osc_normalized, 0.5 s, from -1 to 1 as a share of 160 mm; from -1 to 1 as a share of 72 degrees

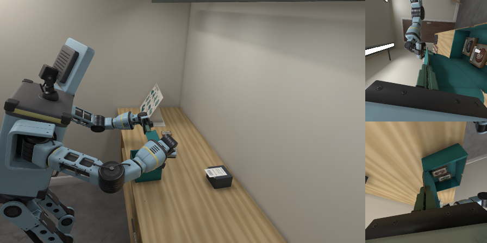R 609 -168 1021, 11 58 -81, -98 20 1, 2. L 583 82 1062, -3 -100 1, 18 -1 -98, 2. Base. Camera 262 -1230 1754, 35 84 -41, 94 -33 10

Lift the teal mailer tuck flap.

[0.000, 0.000, 0.000, 0.000, 0.000, 0.000, 1.00, 0.082, -0.002, -0.139, -0.015, -0.463, 0.001, 1.00, 0.000, 0.000, 0.000]
